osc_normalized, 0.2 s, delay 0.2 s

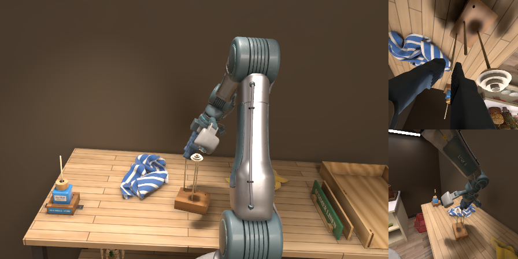R 542 129 202, 0 40 -92, -100 0 0, 16. Base. Camera -590 187 853, 90 -6 -44, -2 -100 8

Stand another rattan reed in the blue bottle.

[0.005, 0.000, -0.013, 0.000, 0.000, 0.000, 0.64, 0.000, 0.000, 0.000]
